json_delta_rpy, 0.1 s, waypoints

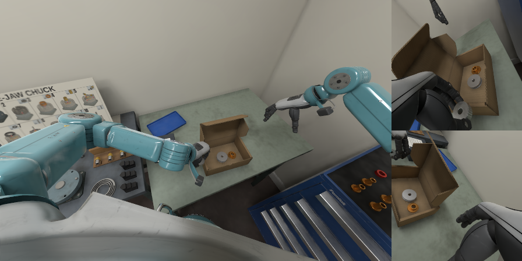R 542 -229 214, -12 -18 -98, 56 80 -22, 96, tips 15 -10 124, 21 104 125, 4 103 125. L 353 57 115, 0 0 -100, -92 39 0, 28, tips 15 -24 124, 22 -67 126, 4 -66 125. Base. Head 14 52. Camera 121 19 615, 60 15 -79, 24 -97 0

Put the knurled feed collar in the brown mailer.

{"right": {"position": {"x": -0.4, "y": -0.6, "z": -0.5}, "thumb": {"thumb_x": 0.1, "thumb_y": -0.1, "thumb_z": 0.0}, "index": {"index_x": 0.0, "index_y": 0.5, "index_z": -0.3}, "middle": {"middle_x": 0.1, "middle_y": 0.2, "middle_z": 0.0}}, "left": {"position": {"x": 35.8, "y": -40.4, "z": -8.6}, "rotation": {"roll": 0.0, "pitch": 0.2, "yaw": 18.2}, "grip": 0.14, "thumb": {"thumb_x": 3.0, "thumb_y": -22.1, "thumb_z": -6.1}, "index": {"index_x": -1.7, "index_y": 15.2, "index_z": -4.8}, "middle": {"middle_x": 0.3, "middle_y": 5.3, "middle_z": -1.9}}, "base": {"forward": -0.2, "left": -0.2, "turn_left": 0.0}, "head": {"pan": -0.1, "tilt": 0.0}}
